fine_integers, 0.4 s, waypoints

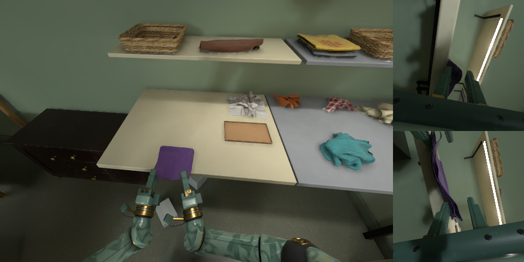R 425 86 844, 92 34 18, -18 -1 98, 34. L 427 209 838, 98 0 17, -17 0 98, 26. Base. Head 6 46. Camera 136 8 1405, 69 7 -72, 10 -99 0
42489,8568,84430,8683,13233,15245,3379,42659,20909,83790,10765,10839,12856,2601,0,0,0,1007,8001

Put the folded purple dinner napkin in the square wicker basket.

43279,8579,84293,8953,13384,15230,3379,43245,20961,83821,10922,11051,12726,2601,-14,-1,0,1005,8006
